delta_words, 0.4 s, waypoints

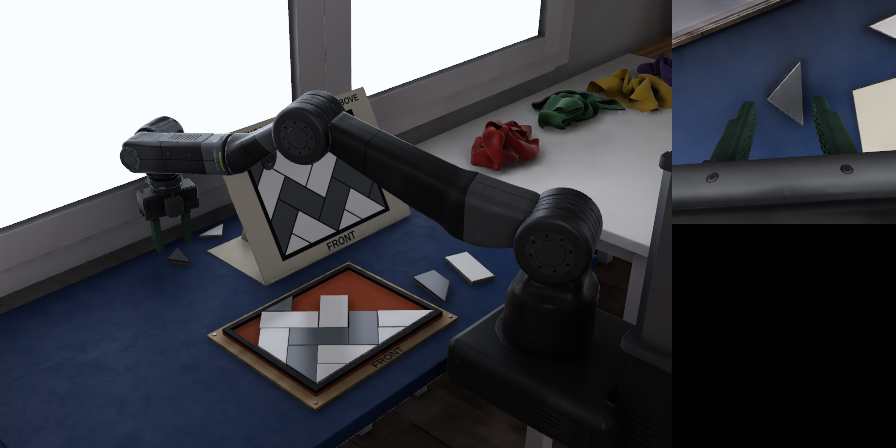R -343 859 1531, 1 100 0, 86 0 50, 48. Base. Camera 903, -1 47 88, 100 1 0

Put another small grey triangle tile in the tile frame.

R down 24 away 1 B500500500
